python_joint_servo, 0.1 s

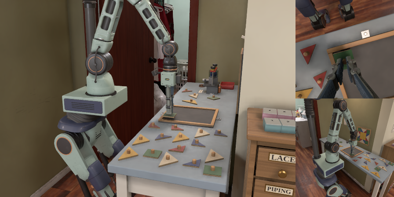R joints -8 12 -2 134 1 33 7, 362 39 53, 1 0 -100, 2 100 0, 11. Torso joints 337. Base. Camera 668 -1214 461, -30 92 -27, 95 31 0
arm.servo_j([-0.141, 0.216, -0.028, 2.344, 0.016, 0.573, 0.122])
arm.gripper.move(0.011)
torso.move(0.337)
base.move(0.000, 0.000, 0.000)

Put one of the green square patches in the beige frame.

arm.servo_j([-0.138, 0.230, -0.029, 2.349, 0.017, 0.553, 0.117])
arm.gripper.move(0.000)
